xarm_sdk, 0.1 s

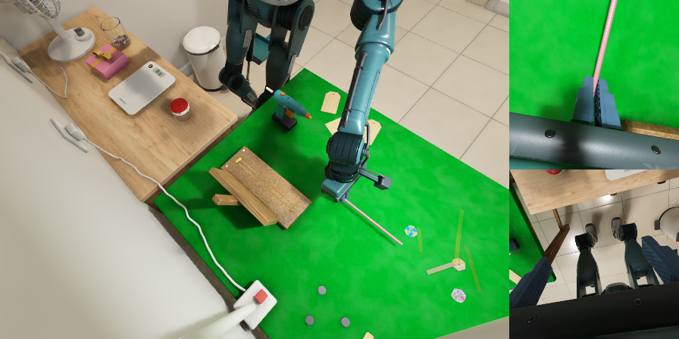R 352 19 356, 0 0 -100, 0 -100 0, 110. L 389 686 42, 0 21 -98, 100 0 0, 4. Camera 665 723 704, -23 -36 -90, -70 70 -10
right.set_servo_cartesian([352.1, 18.6, 355.5, -180.0, 0.0, -0.1])
right.set_gripper_position(850)
left.set_servo_cartesian([389.3, 686.0, 41.5, 179.9, -12.4, 89.8])
left.set_gripper_position(33)

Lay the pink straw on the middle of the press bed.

right.set_servo_cartesian([352.0, 18.6, 355.4, -180.0, 0.0, -0.1])
left.set_servo_cartesian([402.6, 652.8, 77.0, 179.3, -12.0, 89.8])
left.set_gripper_position(0)
